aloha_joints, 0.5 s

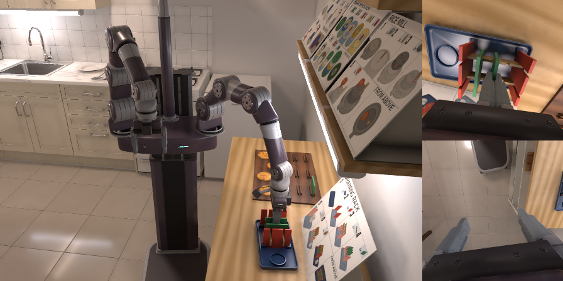R joints -28 7 5 114 0 54 28, 348 -38 389, 0 0 -100, 0 100 0, 94. L joints 36 44 34 76 0 26 50, 406 437 98, 0 0 -100, -100 8 0, 5. Torso joints 832. Base. Camera 1459 144 998, -89 3 -46, 4 100 0
[0.620, 0.760, 0.593, 1.329, -0.006, 0.453, 0.880, 0.05, -0.482, 0.117, 0.079, 1.996, 0.000, 0.951, 0.482, 1.00, 0.832, 0.000, 0.000, 0.000]

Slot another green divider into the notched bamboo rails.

[0.620, 0.788, 0.593, 1.311, -0.007, 0.443, 0.881, 0.00, -0.483, 0.120, 0.078, 1.993, 0.000, 0.952, 0.483, 1.00, 0.832, 0.000, 0.000, 0.000]
